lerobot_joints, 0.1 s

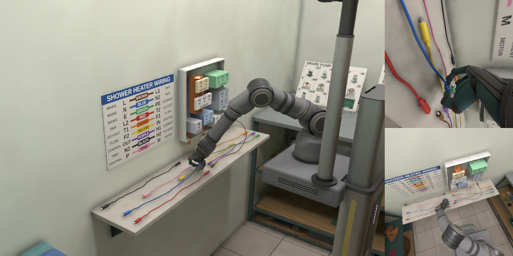R joints -52 56 -19 95 -61 35 81, 506 156 25, 0 -57 -82, 100 3 -2, 0, tips 13 30 89, 21 47 91, 5 38 52. Torso joints 590. Base. Camera -470 1410 835, 59 -72 -37, -77 -63 1
{"j1.pos": -51.9, "j2.pos": 55.9, "j3.pos": -19.5, "j4.pos": 95.1, "j5.pos": -61.1, "j6.pos": 35.2, "j7.pos": 81.1, "grip.pos": 0, "thumb_x.pos": 13.3, "thumb_y.pos": 29.9, "thumb_z.pos": 89.2, "index_x.pos": 20.9, "index_y.pos": 47.1, "index_z.pos": 91.1, "middle_x.pos": 5.5, "middle_y.pos": 37.9, "middle_z.pos": 52.4, "t1.pos": 589.6, "forward.pos": 0.0, "left.pos": 0.0, "turn_left.pos": 0.0}

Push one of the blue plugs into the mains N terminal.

{"j1.pos": -44.4, "j2.pos": 45.6, "j3.pos": -21.5, "j4.pos": 104.9, "j5.pos": -64.9, "j6.pos": 23.4, "j7.pos": 72.6, "grip.pos": 1, "thumb_x.pos": 15.3, "thumb_y.pos": 34.3, "thumb_z.pos": 87.8, "index_x.pos": 16.5, "index_y.pos": 41.0, "index_z.pos": 88.1, "middle_x.pos": 5.5, "middle_y.pos": 37.9, "middle_z.pos": 52.3, "t1.pos": 589.8, "forward.pos": 0.0, "left.pos": -0.1, "turn_left.pos": 0.0}
